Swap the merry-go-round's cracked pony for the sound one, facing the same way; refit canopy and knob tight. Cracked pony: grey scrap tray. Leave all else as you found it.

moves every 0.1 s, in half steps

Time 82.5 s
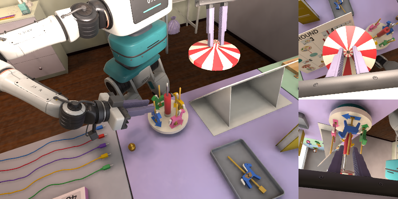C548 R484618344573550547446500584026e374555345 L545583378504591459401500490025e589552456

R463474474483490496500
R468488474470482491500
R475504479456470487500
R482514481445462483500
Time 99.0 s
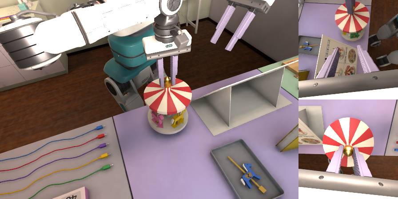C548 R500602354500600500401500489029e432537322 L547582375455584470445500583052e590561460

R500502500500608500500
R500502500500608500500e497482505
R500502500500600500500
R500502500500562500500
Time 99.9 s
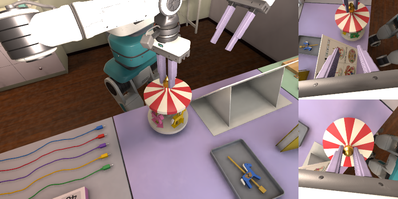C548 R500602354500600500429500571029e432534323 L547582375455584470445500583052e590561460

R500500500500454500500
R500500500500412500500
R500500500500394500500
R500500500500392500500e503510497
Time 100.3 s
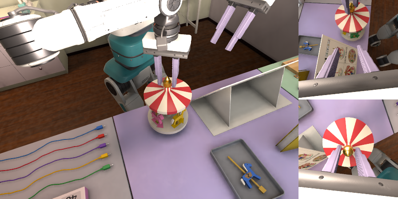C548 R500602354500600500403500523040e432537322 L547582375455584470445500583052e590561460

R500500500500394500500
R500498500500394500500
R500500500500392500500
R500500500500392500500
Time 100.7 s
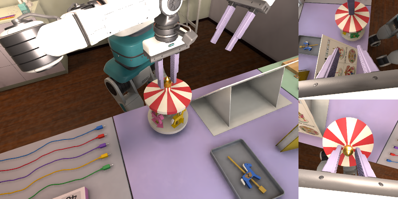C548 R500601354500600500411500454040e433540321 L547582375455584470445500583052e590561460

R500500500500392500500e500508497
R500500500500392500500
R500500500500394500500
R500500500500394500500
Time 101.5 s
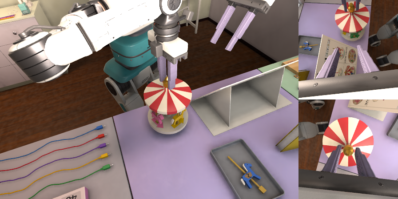C548 R500601354500600500561500421040e434545320 L547582375455584470445500583052e590561460

R500500500500394500500e502508499
R500500500500394500500
R500500500500392500500
R500500500500392500500
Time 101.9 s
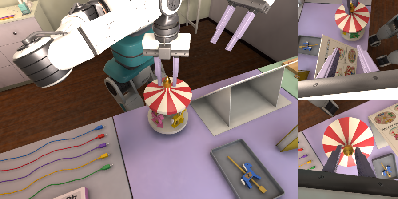C548 R500601354500600500598499480040e434548320 L547582375455584470445500583052e590561460

R500500500500392500500e506508501
R500500500500392500500
R500500500500394500500
R500500500498394501500e504506499
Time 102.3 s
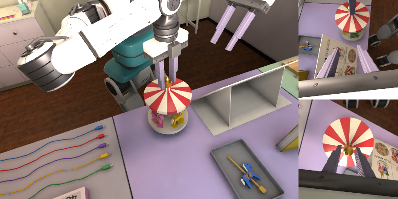C548 R500601354501600500575499566040e435550319 L547582375455584470445500583052e590561460

R500500500498392501500
R500500500500392500500
R500502500500392500500
R500500500500400500500e506506501
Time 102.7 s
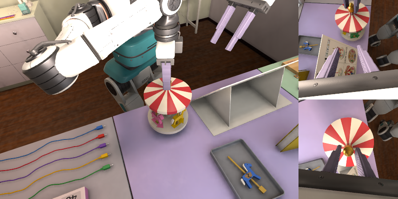C548 R500601354500600500502500600040e436553319 L547582375455584470445500583052e590561460

R500500500500438500500
hold
hold
R500500500500500500460
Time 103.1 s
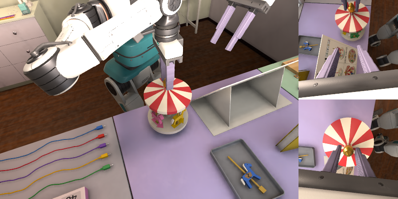C548 R500601354500600500475500597040e436553319 L547582375455584470445500583052e590561460

hold
hold
hold
hold
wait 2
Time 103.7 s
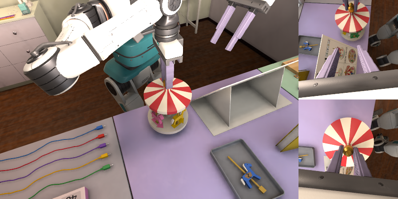C548 R500601354500600500475500597028e436553319 L547582375455584470445500583052e590561460

hold
R500500500500508500500
R500500500500546500500
R500502500500588500500
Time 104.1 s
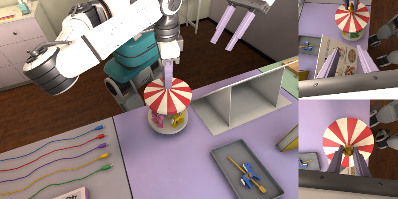C548 R500601354500600500499500600028e436553319 L547582375455584470445500583052e590561460

R500502500500606500500
R502502499500608500500e496486501
R502502499500608500500
R502502499500610500500
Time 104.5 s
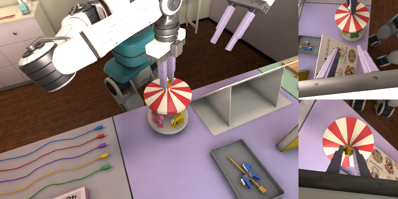C548 R500602354500600500573500569028e435550319 L547582375455584470445500583052e590561460

R502502499500610500500
R500502497500608500500e497484503
R500502497500608500500
R499502498500610500500
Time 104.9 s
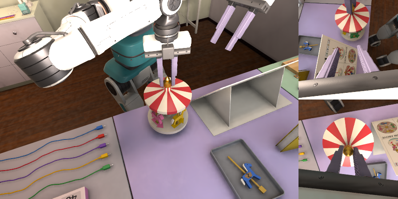C548 R500602354500600500600500492028e435548320 L547582375455584470445500583052e590561460

R499502498500610500500
R499502498500610500500
R499502498500608500500e494484502
R499502498500608500500
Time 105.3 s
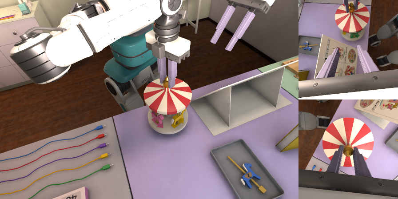C548 R500602354500600500561500421028e434545320 L547582375455584470445500583052e590561460

R499502498500610500500
R499502498500610500500
R499502498500608500500e494486502
R499502498500608500500
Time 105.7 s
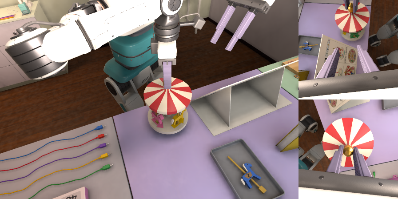C548 R500602354500600500493500400028e433543321 L547582375455584470445500583052e590561460

R499502498500610500500
R499502498500610500500
R499502498500608500500e495484504
R500502500500608500500
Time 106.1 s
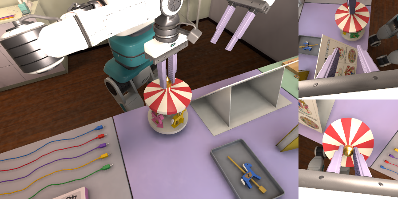C548 R500602354500600500422500438028e433540321 L547582375455584470445500583052e590561460

R500502500500610500500
R500502500500610500500
R500502500500608500500
R500502500500608500500e494482505
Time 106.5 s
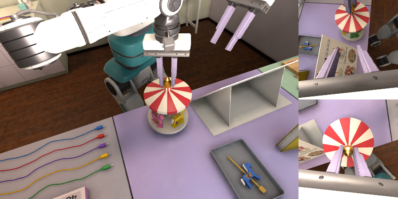C548 R500602354500600500404500526028e432537322 L547582375455584470445500583052e590561460

R500502500500610500500
R500502500500602500500
R500502500500562500500
R500502500500522500500
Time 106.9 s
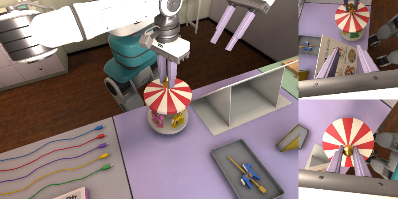C548 R500602354500600500435500576028e432534323 L547582375455584470445500583052e590561460

hold
hold
R500502500500498500512
R500500500
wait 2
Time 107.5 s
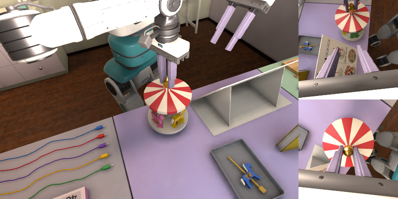C548 R500602354500600500435500576029e432534323 L547582375455584470445500583052e590561460

hold
hold
R500500500500492500500
R500500500500456500500
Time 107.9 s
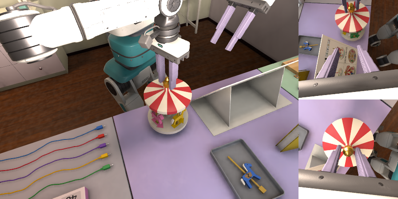C548 R500602354500600500434500576040e432534323 L547582375455584470445500583052e590561460

R500500500500418500500
R500500500500402500500e503508497
R500500500500400500500
R500500500500398500500
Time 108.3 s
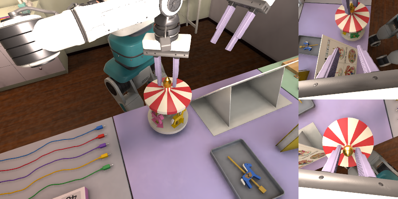C548 R500602354500600500401500515040e432537322 L547582375455584470445500583052e590561460

R500500500500398500500
R502500499500400500500
R500500500500398500500e500508497
R500500500500398500500
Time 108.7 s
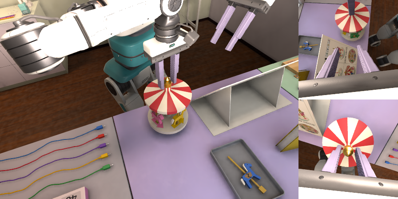C548 R500602354499600500419500441040e433540321 L547582375455584470445500583052e590561460

R500500500500398500500
R500500500500398500500
R500500500502400499500
R500500500500400500500e499506498
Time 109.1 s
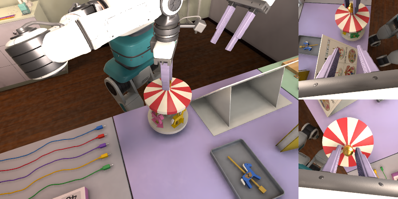C548 R500602354500600500483500401040e433543320 L547582375455584470445500583052e590561460

R500502500500398500500
R501500502500398500500
R500500500500398500500
R500500500500398500500 L500500500
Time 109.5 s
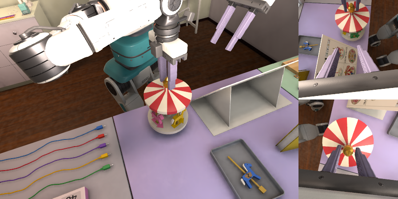C548 R500602354500600500557500418040e434545320 L547582375455584470445500583052e590561460

R500500500500398500500e502506499
R500500500500400500500
R500500500500400500500
R500500500500398500500
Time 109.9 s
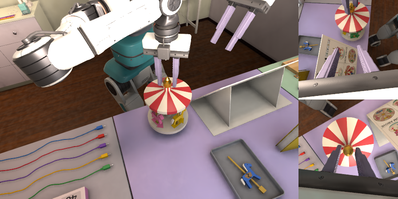C548 R500602354500600500596500472040e434547320 L547582375455584470445500583052e590561460

R500500500500398500500
R500500500500398500500e503506500
R500502500500398500500
R500500500500398500500
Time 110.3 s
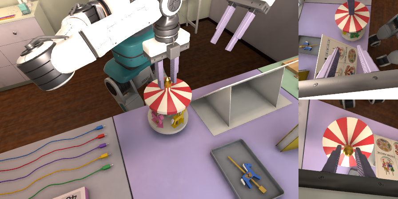C548 R500602354500600500588500548040e435550320 L547582375455584470445500583052e590561460

R500500500498400501500
R500500500498400501500e504504499
R500500500500398500500
R499500498500398500500
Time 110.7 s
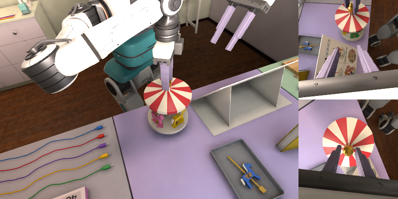C548 R500602354500600500520500598040e436552319 L547582375455584470445500583052e590561460

R499500498500406500500
R500500500500442500500
R500500500500480500500
hold
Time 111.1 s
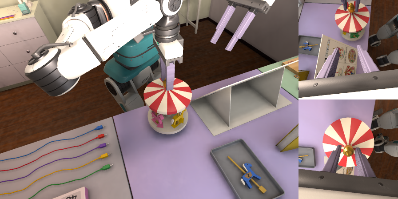C548 R500602354500600500475500597040e436554319 L547582375455584470445500583052e590561460

R500500500500500500460
hold
hold
hold
hold
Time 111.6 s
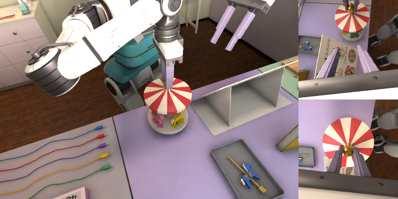C548 R500602354500600500475500597028e436554319 L547582375455584470445500583052e590561460

hold
R500500500500508500500
R500502500500548500500e498490501
R502502499500588500500
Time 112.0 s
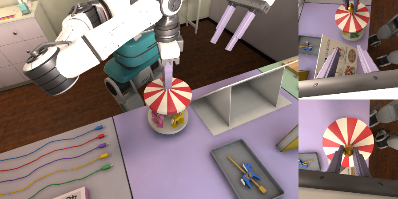C548 R500602354500600500500500600028e436553319 L547582375455584470445500583052e590561460

R502502499500604500500
R502502499500608500500
R502502499500610500500e496488501
R502502499500610500500
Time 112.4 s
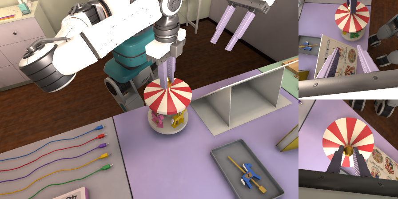C548 R500602354500600500573500568028e435551319 L547582375455584470445500583052e590561460

R502502499500608500500
R502502499500608500500
R500502497500610500500e497484503
R500502497500610500500
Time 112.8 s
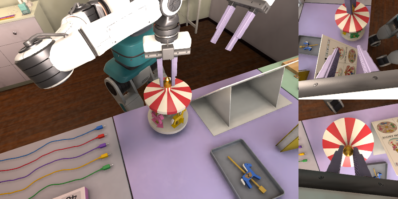C548 R500602354500600500600500492028e435548320 L547582375455584470445500583052e590561460

R500502497500608500500
R500502497500608500500
R499502498500610500500e494486502
R499502498500610500500
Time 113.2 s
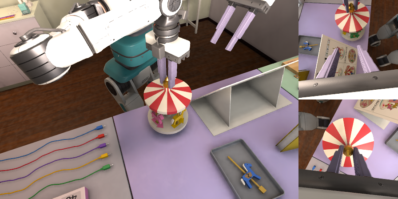C548 R500602354500600500569500428028e434546320 L547582375455584470445500583052e590561460

R499502498500610500500
R499502498500608500500
R499502498501608502500e498484504
R499502498501610502500
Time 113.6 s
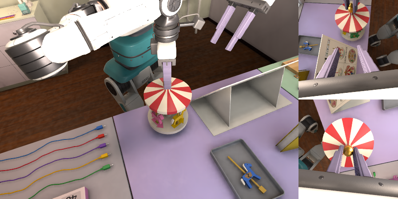C548 R500602354500600500483500402028e433543321 L547582375455584470445500583052e590561460

R499502498500610500500
R499502498500608500500
R499502498501608502500
R500502500501610502500e497484503
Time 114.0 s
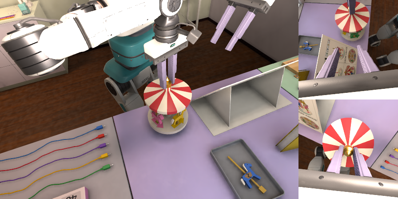C548 R500602354500600500415500447028e433541321 L547582375455584470445500583052e590561460

R500502500500610500500
R500502500500608500500
R500502500500608500500
R500502500500608500500e497482505
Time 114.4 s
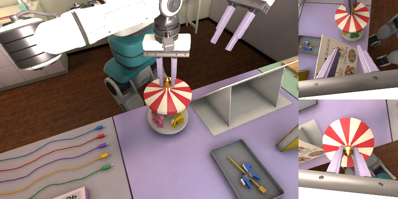C548 R500602354500600500404500527028e432538322 L547582375455584470445500583052e590561460

R500502500500610500500
R500502500500602500500
R500502500500562500500
R500502500500522500500
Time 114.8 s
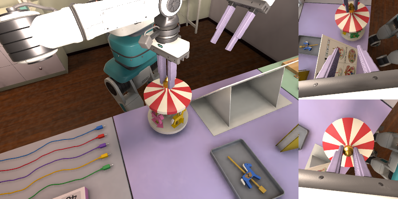C548 R500602354500600500435500576028e432535323 L547582375455584470445500583052e590561460

hold
hold
R500502500500498500512
R500500500
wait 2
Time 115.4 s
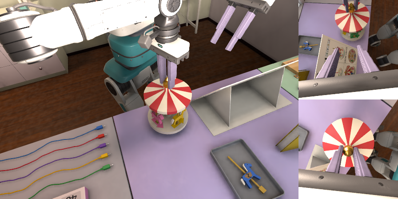C548 R500602354500600500435500576039e432535323 L547582375455584470445500583052e590561460

hold
hold
R500500500500492500500
R500500500500454500500
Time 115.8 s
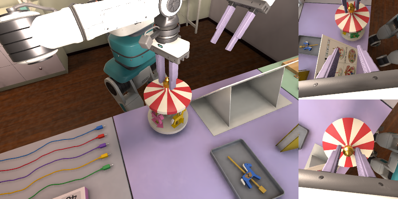C548 R500602354500600500430500571040e432535323 L547582375455584470445500583052e590561460

R500500500500414500500
R500500500500396500500e503510497
R502500499500392500500
R500500500500392500500
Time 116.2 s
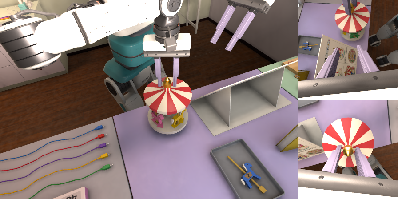C548 R500602354500600500401500511040e432537322 L547582375455584470445500583052e590561460

R500500500500392500500
R500500500500392500500
R500500500500392500500e502506499
R500500500500392500500
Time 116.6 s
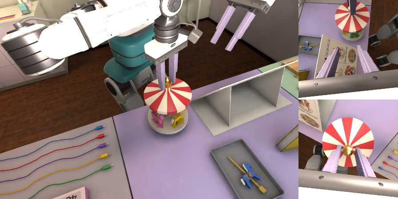C548 R500602354500600500432500427040e433540321 L547582375455584470445500583052e590561460

R500500500500392500500
R500500500500392500500
R500500500500392500500
R500500500500392500500e500510497
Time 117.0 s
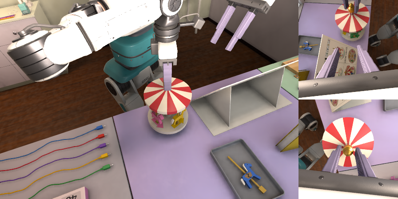C548 R500602354500600500507500400040e434544320 L547582375455584470445500583052e590561460

R500502500500392500500
R500500500500392500500
R500500500500392500500e502508499
R500500500500392500500
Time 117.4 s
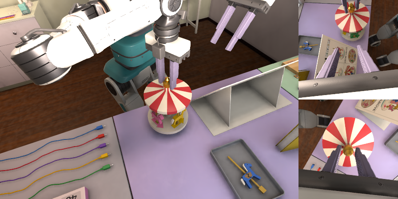C548 R500602354500600500578500438040e434546320 L547582375455584470445500583052e590561460

R500500500500392500500
R500500500500392500500
R500500500500392500500e502508499
R500500500500392500500
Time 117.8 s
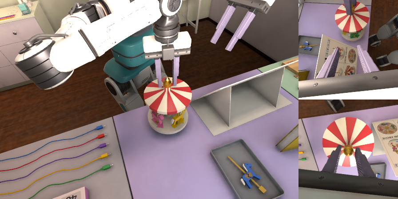C548 R500602354500600500599500516040e434548320 L547582375455584470445500583052e590561460

R500500500500392500500
R500502500500392500500
R500500500500392500500e506508501
R500500500498392501500
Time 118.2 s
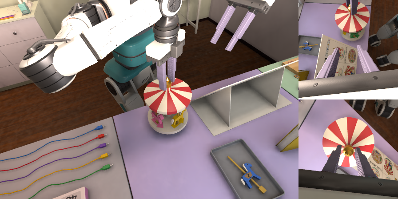C548 R500602354500600500555500583040e435551319 L547582375455584470445500583052e590561460

R500500500498392501500
R500500500500392500500e503504500
R500500500500400500460
R500500500500438500500
